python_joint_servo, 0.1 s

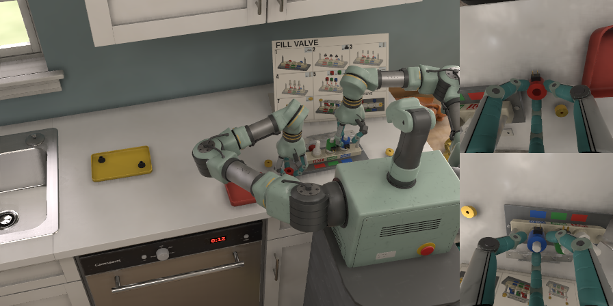R joints 98 20 -92 101 -118 109 157, 470 -46 86, 0 0 -100, 36 93 0, 38, tips 0 -27 146, 23 13 147, -23 13 147. L joints 75 38 -72 121 -143 130 153, 414 158 28, -1 0 -100, -48 88 0, 27, tips 0 22 146, 18 -10 146, -18 -10 147. Torso joints 369. Base. Camera -803 542 1312, 72 -11 -69, -17 -99 -2
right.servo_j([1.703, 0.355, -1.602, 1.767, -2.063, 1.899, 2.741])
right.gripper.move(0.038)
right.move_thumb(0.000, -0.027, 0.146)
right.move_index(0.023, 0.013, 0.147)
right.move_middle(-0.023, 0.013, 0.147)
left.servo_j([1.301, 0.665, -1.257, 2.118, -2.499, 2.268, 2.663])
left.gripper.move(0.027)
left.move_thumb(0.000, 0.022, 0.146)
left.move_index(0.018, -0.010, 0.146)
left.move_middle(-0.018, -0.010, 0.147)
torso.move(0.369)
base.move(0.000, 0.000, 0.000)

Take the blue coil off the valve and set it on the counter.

right.servo_j([1.700, 0.354, -1.602, 1.765, -2.065, 1.897, 2.742])
right.gripper.move(0.027)
right.move_thumb(0.000, -0.022, 0.146)
right.move_index(0.019, 0.011, 0.147)
right.move_middle(-0.019, 0.011, 0.147)
left.servo_j([1.302, 0.667, -1.256, 2.118, -2.497, 2.268, 2.661])
left.gripper.move(0.028)
left.move_thumb(0.000, 0.023, 0.146)
left.move_index(0.019, -0.011, 0.146)
left.move_middle(-0.019, -0.011, 0.147)
